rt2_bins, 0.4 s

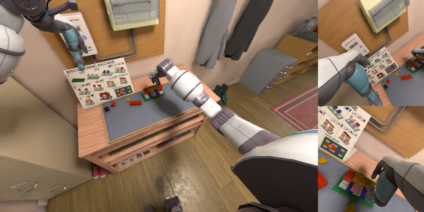R 823 -228 885, 1 1 -100, 100 8 1, 12, tips 24 36 133, 26 81 135, 9 55 90. L 690 129 1249, 0 0 -100, -100 0 0, 119, tips 22 14 152, 30 -130 154, 6 -130 154. Camera 153 -25 1495, 59 -21 -78, -33 -94 0

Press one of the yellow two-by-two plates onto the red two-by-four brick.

0 95 71 126 129 130 72 201 128 124 129 127 131 128 128 128 130 128 128 128 128 128 128 0 128 128 128 128 128 128 128 128 128
